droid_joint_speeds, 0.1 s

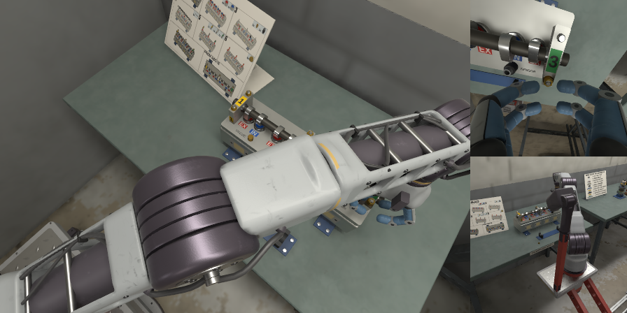R joints 29 54 51 -8 84 47, 850 -376 1065, -19 -5 -98, 27 -96 0, 23, tips 18 -20 131, 18 20 131, -18 19 130, -18 -19 130. Torso joints 470. Base. Camera 558 -249 1639, 32 28 -91, 65 -76 -1

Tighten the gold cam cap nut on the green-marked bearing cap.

[-0.03, -0.18, 0.36, -0.15, -0.55, -2.05, 0.82, 0.000, 0.000, 0.000, 0.000, 0.000, 0.000, 0.000, 0.000, 0.000, 0.000, 0.000, 0.000, 0.000, 0.000, 0.000, 0.00]
